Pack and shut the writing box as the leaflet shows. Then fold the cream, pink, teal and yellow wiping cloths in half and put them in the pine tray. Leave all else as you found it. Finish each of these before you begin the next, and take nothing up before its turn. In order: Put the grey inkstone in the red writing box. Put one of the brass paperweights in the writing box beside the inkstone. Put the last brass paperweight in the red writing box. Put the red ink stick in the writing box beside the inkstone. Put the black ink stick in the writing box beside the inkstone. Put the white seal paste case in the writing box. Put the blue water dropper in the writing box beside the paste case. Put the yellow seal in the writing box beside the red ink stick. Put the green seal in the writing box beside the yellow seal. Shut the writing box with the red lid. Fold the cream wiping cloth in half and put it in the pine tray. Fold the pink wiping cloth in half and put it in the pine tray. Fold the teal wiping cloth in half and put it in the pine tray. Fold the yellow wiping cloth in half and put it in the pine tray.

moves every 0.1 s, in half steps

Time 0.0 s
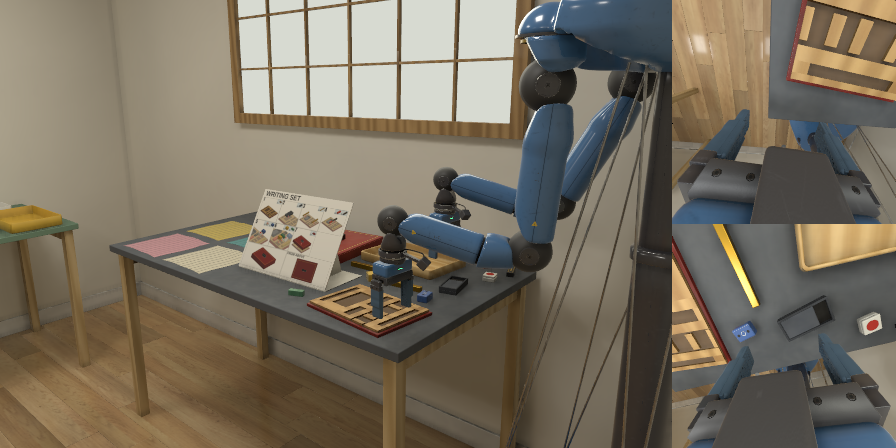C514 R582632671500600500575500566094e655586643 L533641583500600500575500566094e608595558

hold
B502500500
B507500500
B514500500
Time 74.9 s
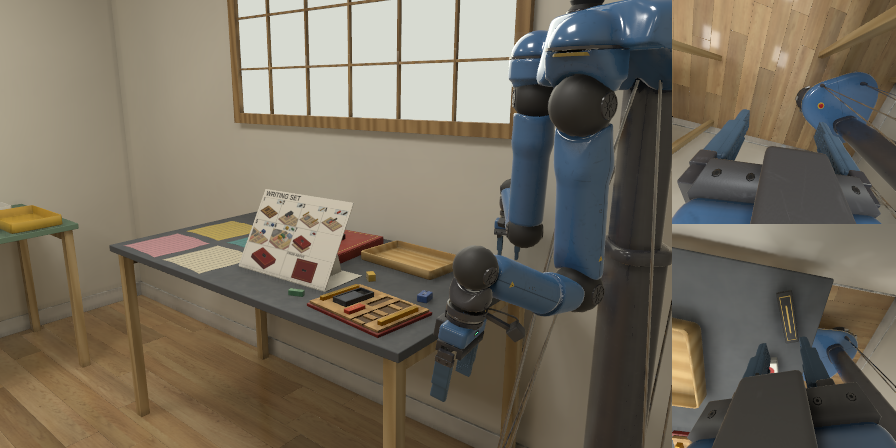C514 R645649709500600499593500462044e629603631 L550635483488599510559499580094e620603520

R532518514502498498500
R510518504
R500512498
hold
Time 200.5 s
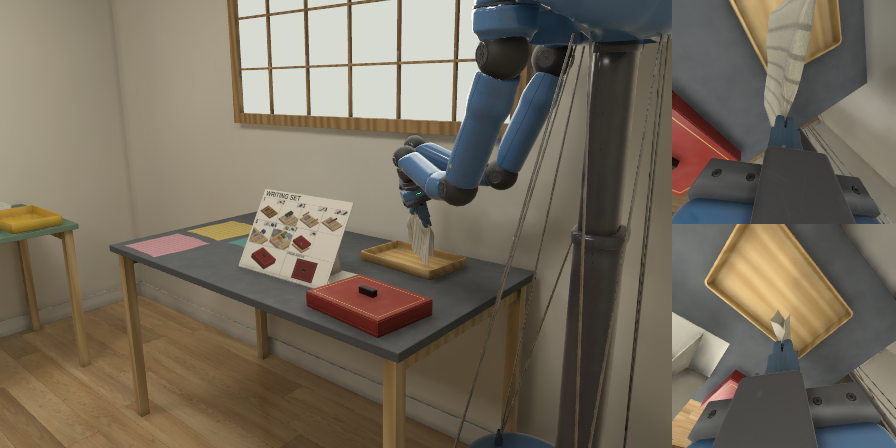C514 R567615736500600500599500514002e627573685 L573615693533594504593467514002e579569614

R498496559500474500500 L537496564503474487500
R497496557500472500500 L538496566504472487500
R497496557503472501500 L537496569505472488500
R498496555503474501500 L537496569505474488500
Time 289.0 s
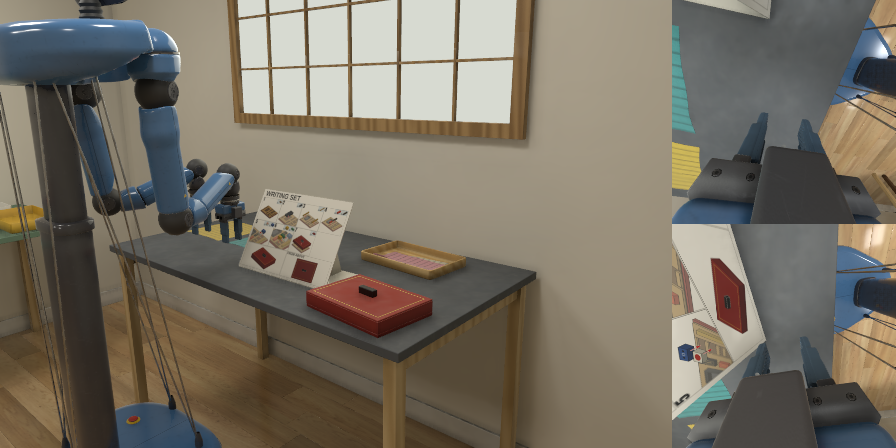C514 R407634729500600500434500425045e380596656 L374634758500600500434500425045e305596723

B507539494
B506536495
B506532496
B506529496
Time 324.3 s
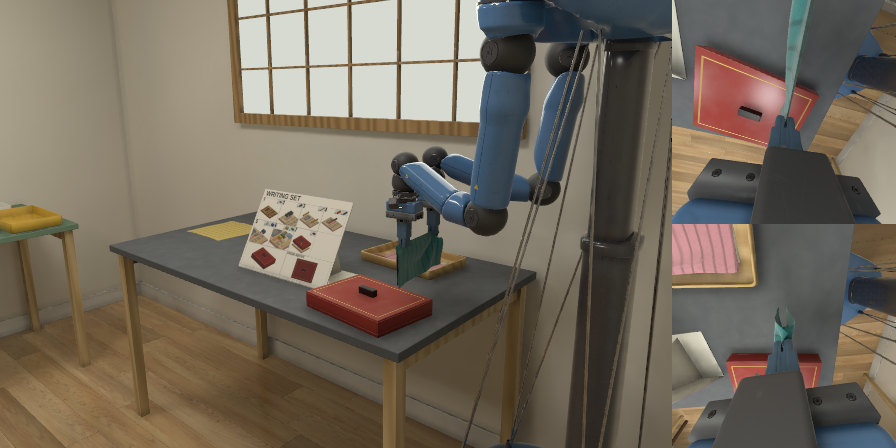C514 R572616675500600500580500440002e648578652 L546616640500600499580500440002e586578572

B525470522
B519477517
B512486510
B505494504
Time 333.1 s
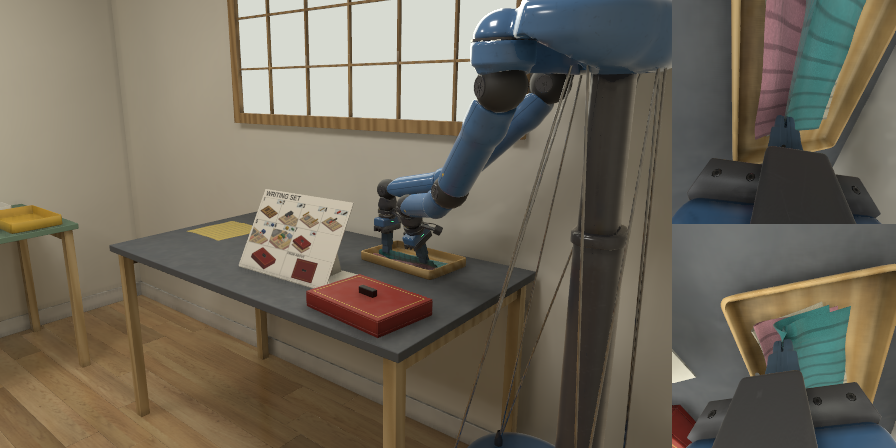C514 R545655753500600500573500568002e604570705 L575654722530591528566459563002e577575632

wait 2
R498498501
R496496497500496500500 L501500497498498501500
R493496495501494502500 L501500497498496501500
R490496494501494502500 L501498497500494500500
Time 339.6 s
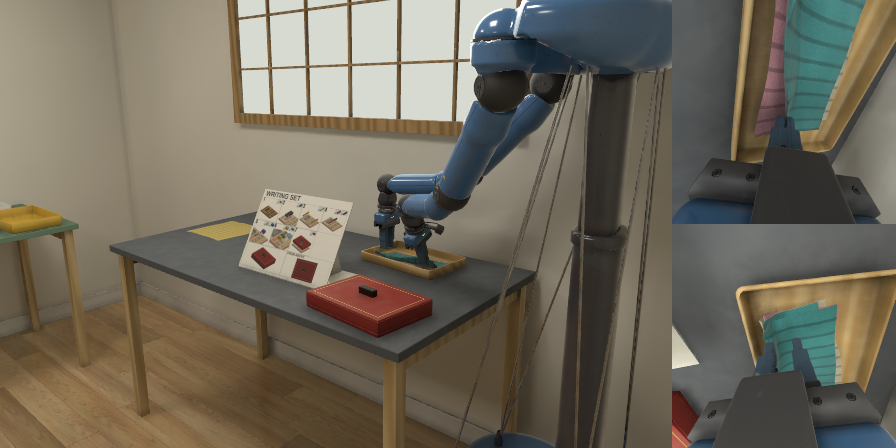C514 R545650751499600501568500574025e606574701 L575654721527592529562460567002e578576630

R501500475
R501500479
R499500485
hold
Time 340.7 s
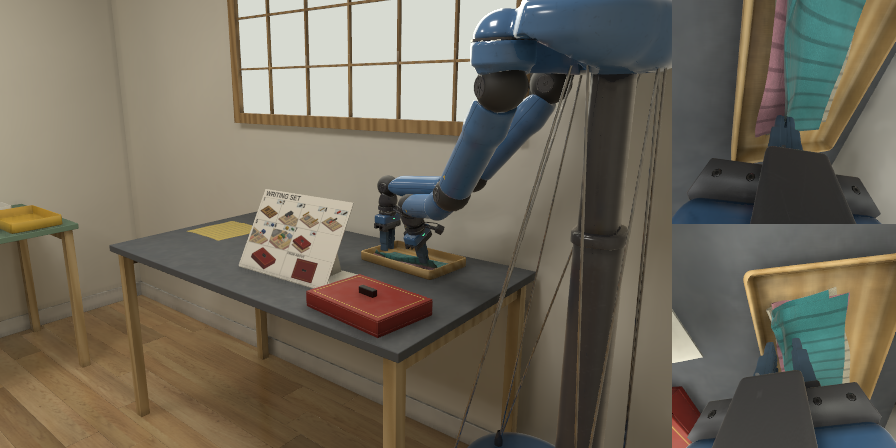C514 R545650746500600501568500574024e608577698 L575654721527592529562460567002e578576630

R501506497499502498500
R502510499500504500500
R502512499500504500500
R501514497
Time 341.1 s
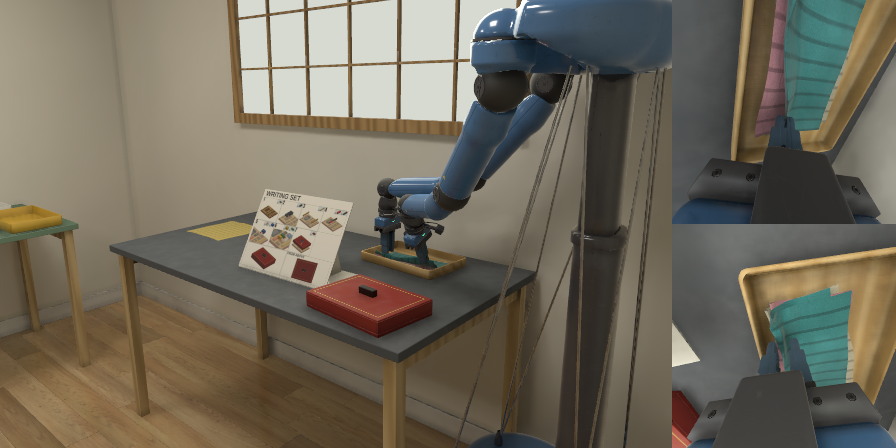C514 R545653745500600500569500572018e607576699 L575654721527592529562460567002e578576630

R499514498500502500500
R500510500
R500506500
hold
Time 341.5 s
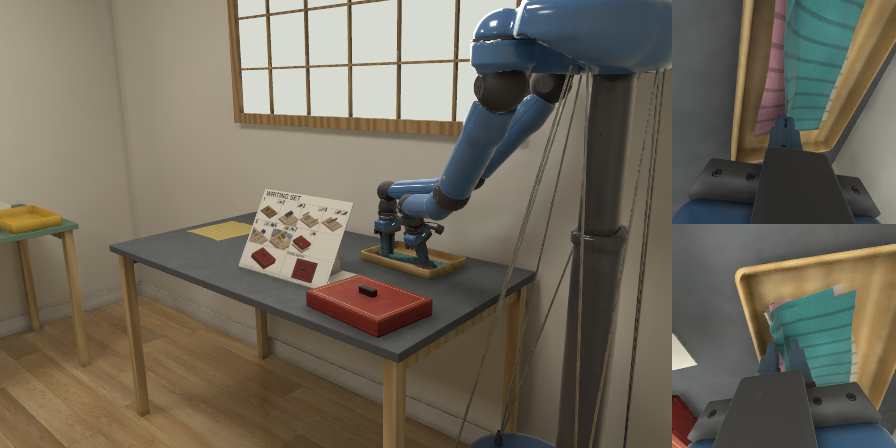C514 R545655745500600500570500572018e607575699 L575654721527592529562460567002e578576630

R500500500
hold
hold
hold
R500500500500500500494
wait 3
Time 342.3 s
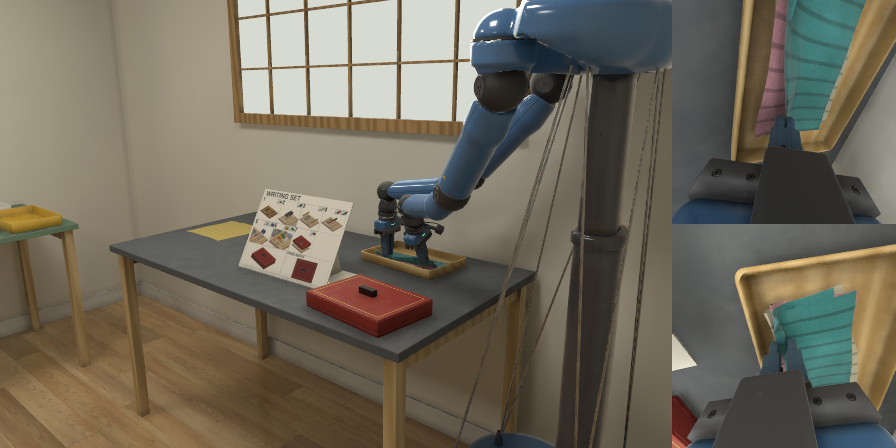C514 R545655745500600500570500572012e606575699 L575654721527592529562460567002e578576630

R502500499500500500496
hold
hold
hold
R500498500500500500495
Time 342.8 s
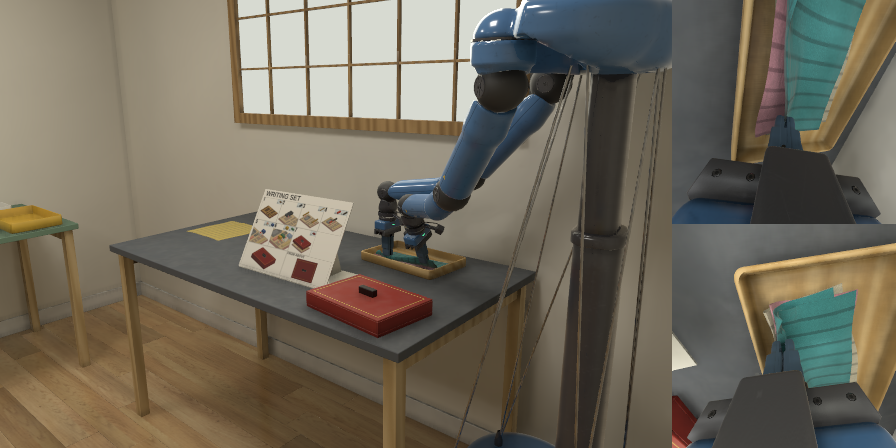C514 R545655745500600500570500572006e607575699 L575654721527592529562460567002e578576630

hold
hold
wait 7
R500498500 L502498499
R503494501 L503498501
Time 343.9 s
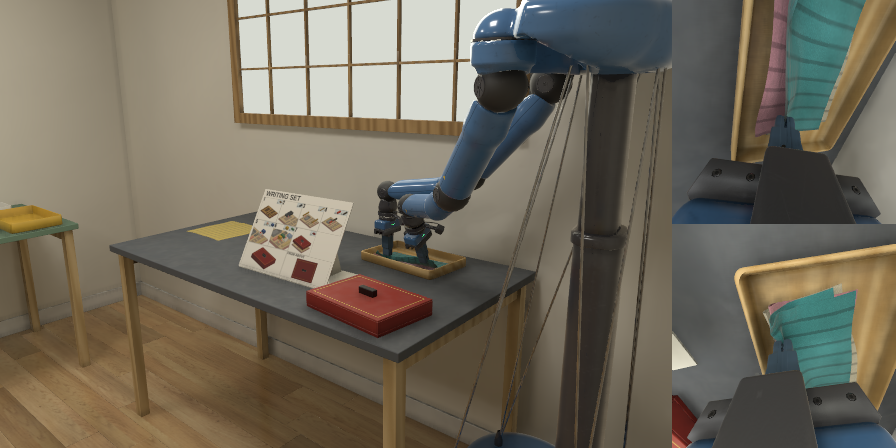C514 R545655745500600500570500572002e607575699 L575654721527592529562460567002e578576630

R504490504 L504496504502500499500
R507488505500498500500 L505494506
R507488505 L506496504
R507488505 L506496504502500499500
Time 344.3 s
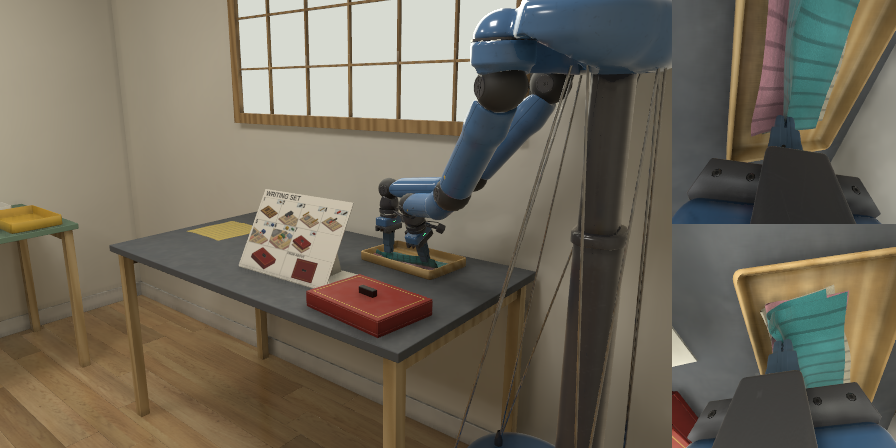C514 R546652747500600500569500572002e608576699 L576653722528591530562459567002e578576630

R507488505 L504494504
R505488506 L504494504
R505488506498498501500 L505494506501500497500
R505488506 L504496504
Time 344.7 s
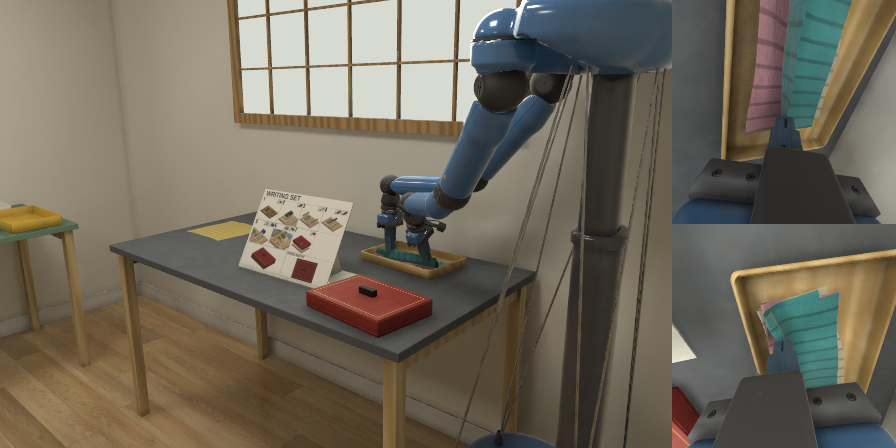C514 R548650748500600499569500573002e609577699 L577652723529591531562458566002e579576631

R505490506 L504496503
R504492504 L504498503
L503498501500502500500
hold
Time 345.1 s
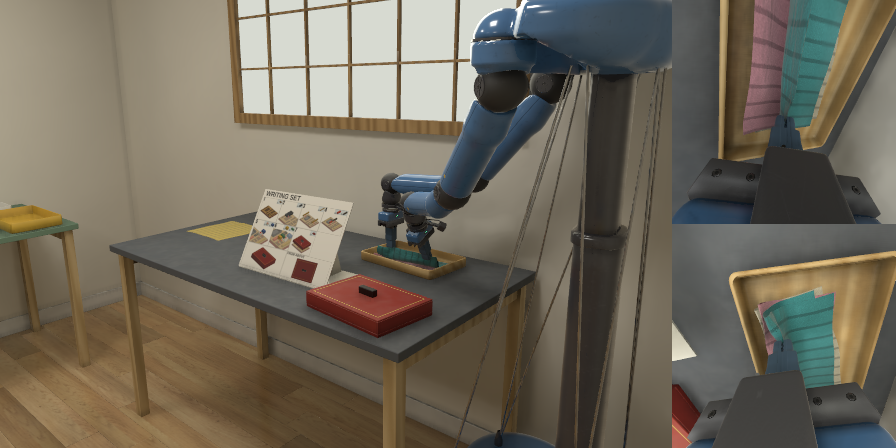C514 R548649749500600499569501573002e610577699 L578652724529591531562457566002e579575631

hold
hold
L500500500
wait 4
R503496501 L501496502
R506490504 L504492504502500499500
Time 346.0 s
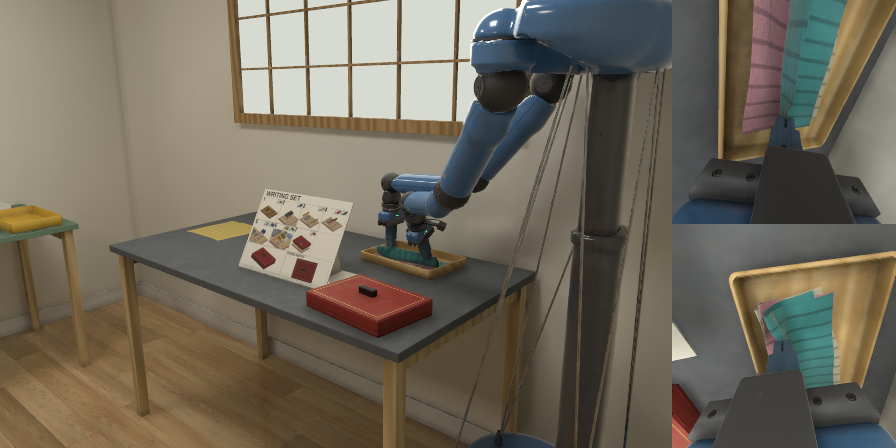C514 R549648749500600499569501573002e610577699 L578651724530590531562457566002e579575632

R511484508 L511484508504500498500
R515478513502502499500 L514476511505502497500
R520472517502504499500 L518470513504502496500
R522468518 L521468516504502496500
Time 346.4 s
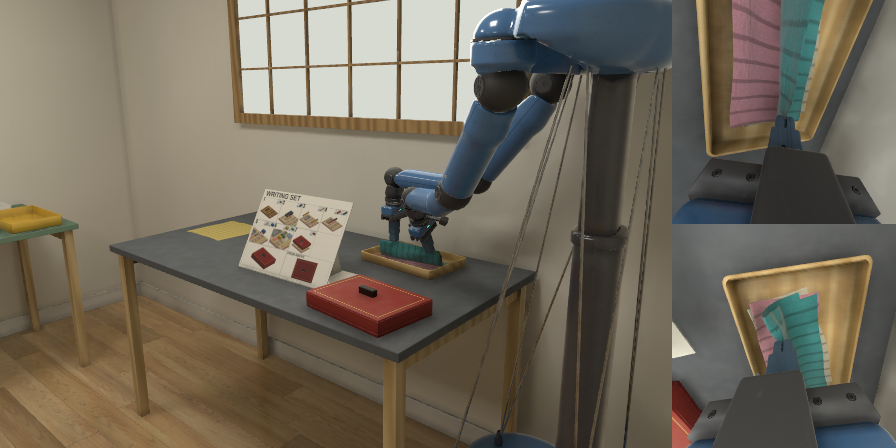C514 R552643752500600500570500572002e612578700 L581646727532589534562454564002e579576631

R523468520500502500500 L521466519506504495500
R523468520500504500500 L521468519506504495500
R524468522 L523468520504502494500
R524470522500502500500 L523470520504502494500
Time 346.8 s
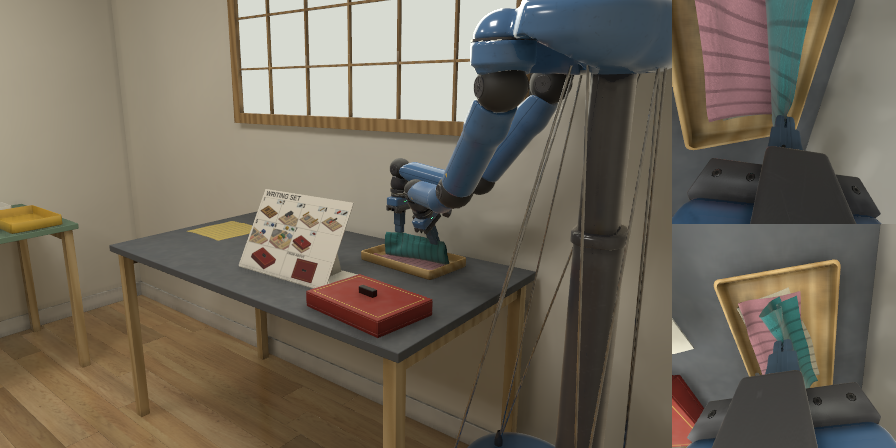C514 R558636757500600500571500570002e615579701 L586639731537586536561449560002e580575632

R524472522500502500500 L523470520506502495500
R527472522 L526472521506502495500
R527472522500502500500 L527472522504502496500
R527474522 L525472523504502496500
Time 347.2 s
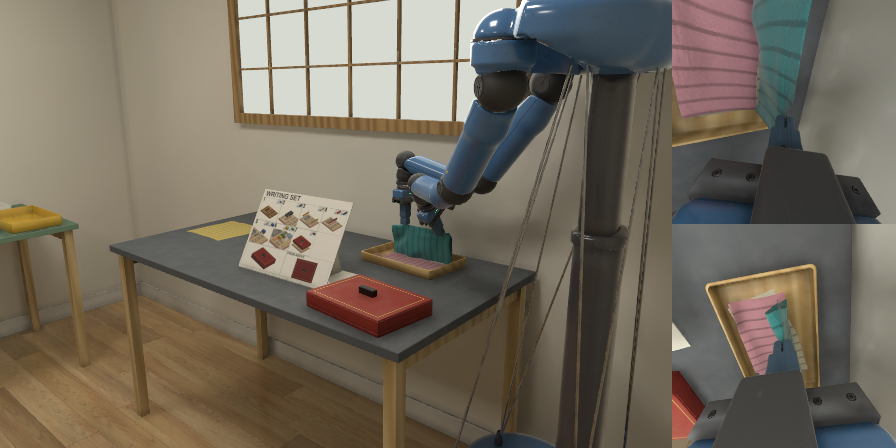C514 R563630762500600500572500569002e617579703 L592633736540583539560444557002e582573635

R527474522500502500500 L525472523504502496500
R526474525 L526474521504500496500
R524476522 L523476520504500496500
R520478517 L521480519
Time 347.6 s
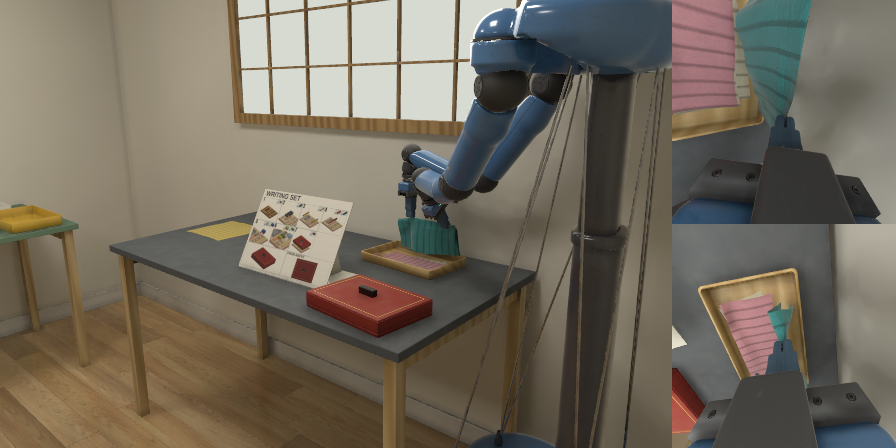C514 R569624767500600500573500569002e619579705 L597627741543580541559441555002e583571638

R514484511 L515484513501500497500
R508492507 L510490506
R504496504 L504496503502500499500
hold
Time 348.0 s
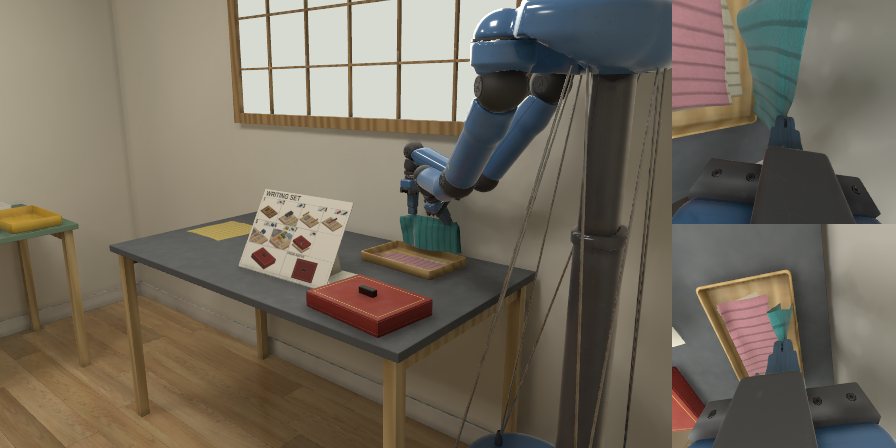C514 R570623769500600500573500569002e619578707 L599626742544580542558440555002e584569639

hold
R499500498
hold
hold
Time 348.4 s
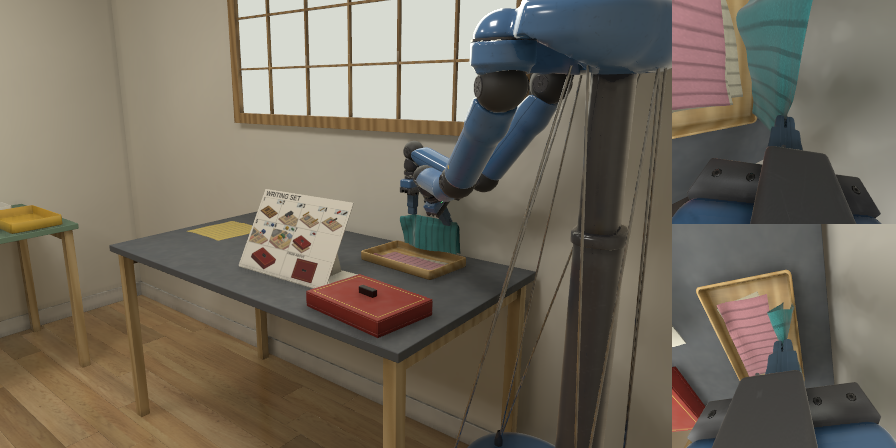C514 R570623768500600500573500569002e619578707 L599626742544580542558440555002e584569639

hold
hold
hold
hold
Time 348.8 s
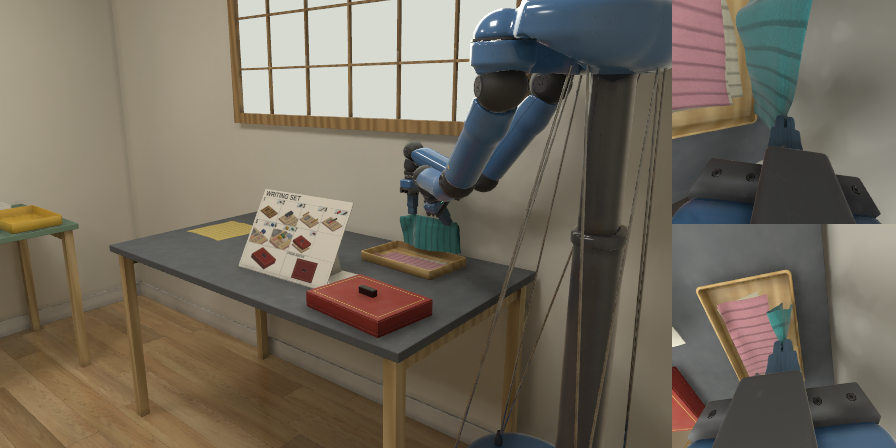C514 R570623768500600500573500569002e619578707 L599626742544580542558440555002e584569639

R500504500 L502502499
R500510500 L501506497498500501500
R499518498 L499516498
R498524496 L496524497498502501500
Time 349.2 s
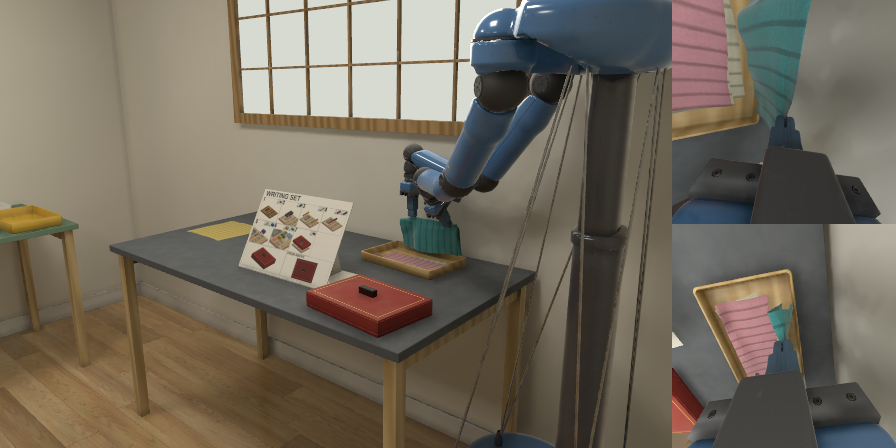C514 R570625768500600500573500569002e619579706 L599628742543580541558440555002e584569640

R494526492 L491528491497500504500
R488528488500502500500 L487528487497500504500
R483526484 L483528484497500504500
R479524481500500500500 L479526481496500504500
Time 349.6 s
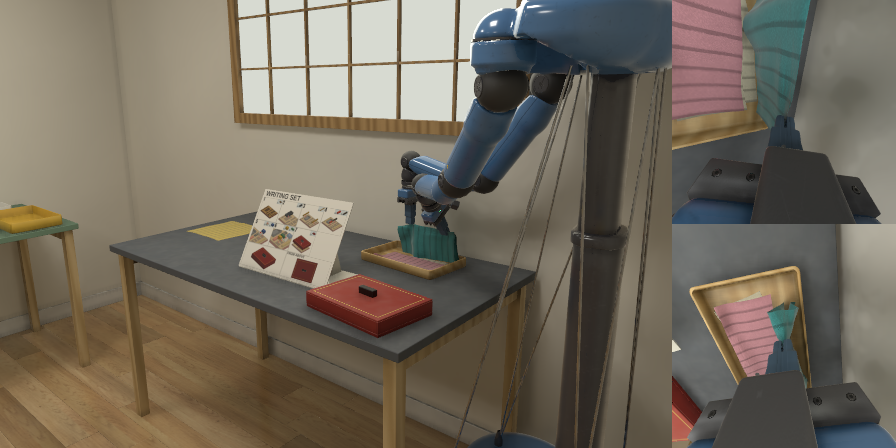C514 R568631766500600500573500568002e619579705 L596634740542582539560443556002e583569639

R479524479 L479524479496500504500
R479524481 L479524479496500504500
R479522481 L478524482496500504500
R479520481 L479522481496500504500
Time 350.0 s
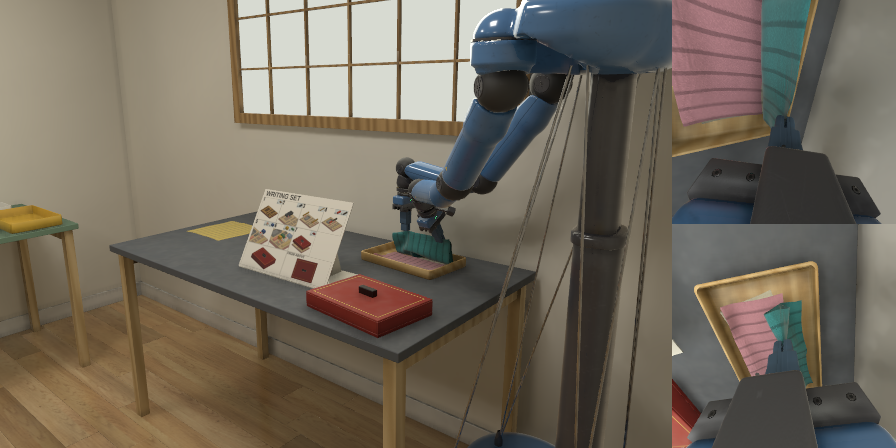C514 R563637761500600500573500568002e617579703 L590640735538585536562448558002e581570638

R479522479 L479522479497500504500
R477522480 L478522478497500504500
R478520482 L477522480496500504500
R479520479 L477522480496500504500
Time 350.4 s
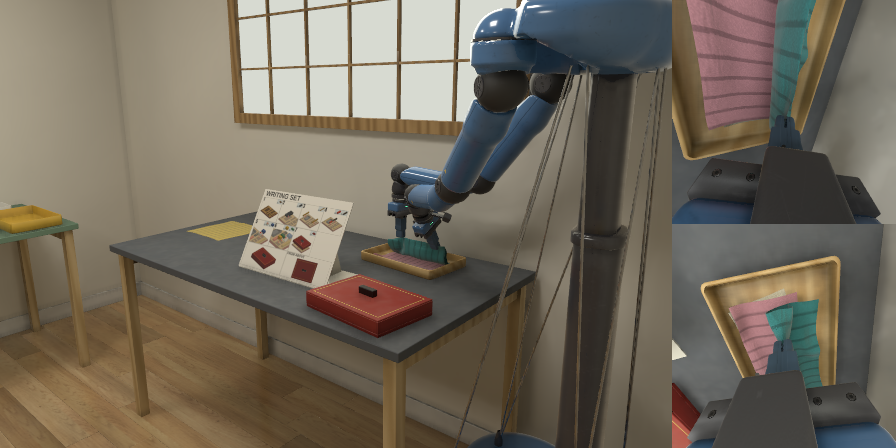C514 R558642757500600500573500568002e615579702 L585645730536587533564451559002e580572636

R479522479 L479522479496500504500
R479522479 L479522479
R477520480 L479522479497500504500
R479518479 L476520478496500504500
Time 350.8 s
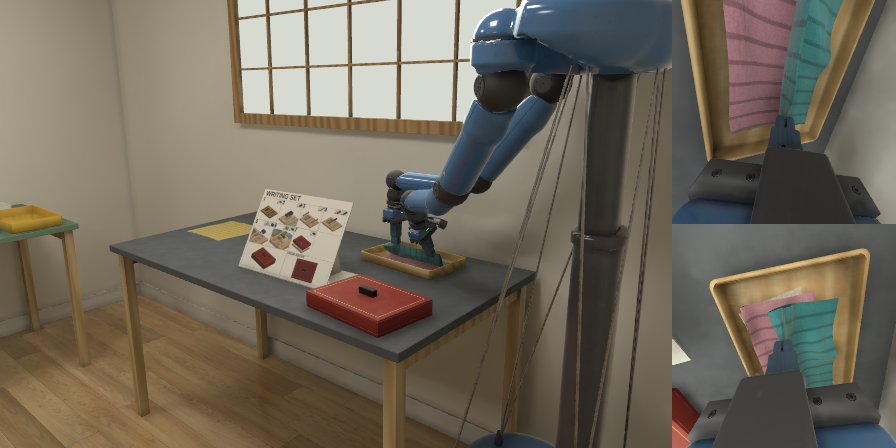C514 R553647753500600500573500568002e612578700 L581650726533589531565454561002e579574634

R479520479 L476520478496500504500
R479520479 L479520479496500504500
R480518483 L479518481496498504500
R481514485 L481516485497498504500
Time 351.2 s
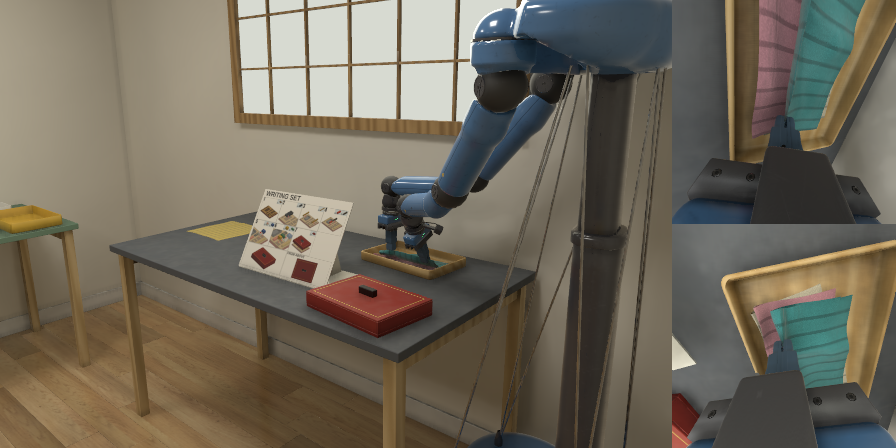C514 R548652748500600500573500568002e610577699 L576654722530591528566458562002e577574632

R488508488 L488512488499500503500
R494506492 L494506492
L498502496498500501500
R500500500
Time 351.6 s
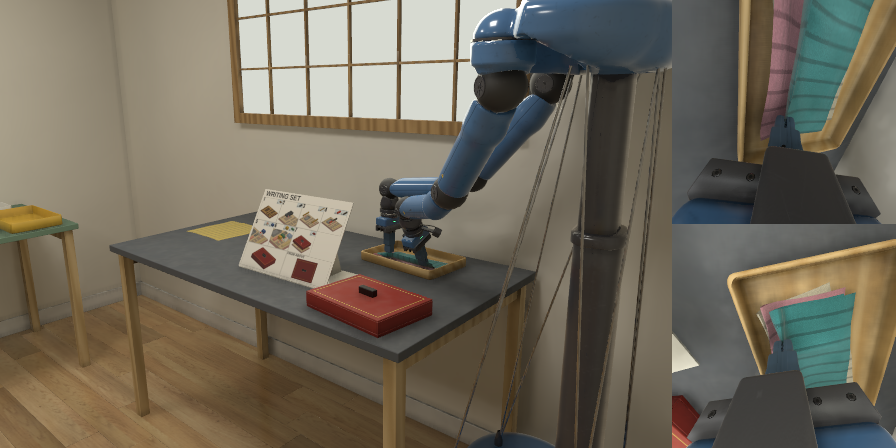C514 R547653747500600500573500568002e608576699 L574656720530591528567460563002e577575631

L501498502
hold
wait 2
R499498498500500500522 L500500500500500500526
hold
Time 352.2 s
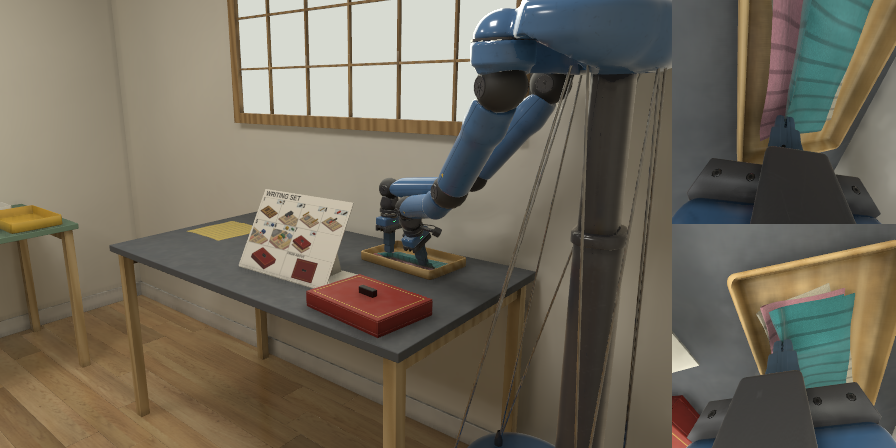C514 R547653747500600500573500568002e608576699 L574656720530592527567460563002e577575632

R500500500
hold
hold
hold
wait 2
